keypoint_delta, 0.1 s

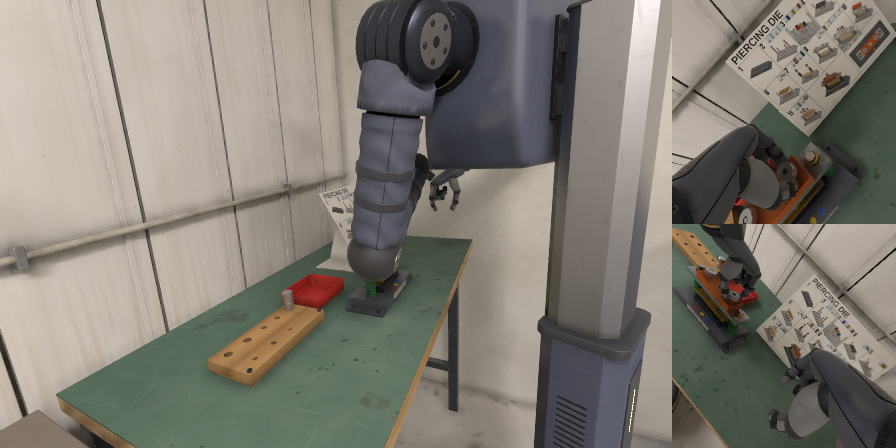R 338 193 1027, 0 100 0, -98 0 21, 23, tips 15 20 124, 15 73 126, 7 44 74, -10 41 66, -21 39 59. L 127 241 876, 0 100 0, 71 0 -70, 12, tips 15 -28 124, 15 -66 125, 6 -45 63, -10 -43 56, -22 -42 51. Base. Camera 1206, -2 21 98, 100 8 0

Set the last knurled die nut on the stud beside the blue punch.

R499500500t500499500i500500499m500500500r500499499l500500500 L498501500487500503518500496t500489497i501512497m500500500r500500500l501501501 B500500500
